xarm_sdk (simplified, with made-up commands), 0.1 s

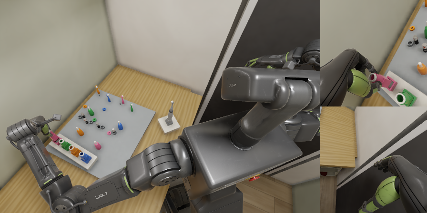R 284 -317 350, 1 0 -100, 96 29 0, 96, tips 15 -12 123, 21 106 124, 4 106 125, -13 107 122, -28 104 102. L 393 639 148, 0 1 -100, -96 -28 -1, 9, tips 15 -29 124, 16 -61 125, 6 -45 63, -10 -42 56, -22 -42 51. Base. Camera -83 285 848, 54 -22 -81, -31 -95 5
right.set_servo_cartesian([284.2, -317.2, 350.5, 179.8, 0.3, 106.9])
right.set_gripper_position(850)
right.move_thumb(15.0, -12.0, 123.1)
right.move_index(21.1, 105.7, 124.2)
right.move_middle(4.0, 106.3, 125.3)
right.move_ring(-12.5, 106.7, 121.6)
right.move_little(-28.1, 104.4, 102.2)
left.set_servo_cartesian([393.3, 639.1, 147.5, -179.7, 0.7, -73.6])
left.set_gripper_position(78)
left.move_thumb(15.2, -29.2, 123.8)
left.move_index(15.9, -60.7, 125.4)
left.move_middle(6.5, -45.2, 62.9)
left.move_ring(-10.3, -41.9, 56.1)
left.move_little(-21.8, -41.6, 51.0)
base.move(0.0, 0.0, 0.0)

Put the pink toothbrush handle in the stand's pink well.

right.set_servo_cartesian([284.5, -317.0, 350.4, 179.8, 0.3, 106.9])
left.set_servo_cartesian([392.7, 640.3, 142.9, -180.0, 0.8, -74.0])
left.set_gripper_position(0)
left.move_thumb(16.9, -45.6, 118.6)
left.move_index(18.5, -43.5, 119.3)
left.move_middle(6.4, -45.2, 62.8)
left.move_ring(-10.6, -42.1, 55.9)
left.move_little(-21.4, -41.6, 50.9)
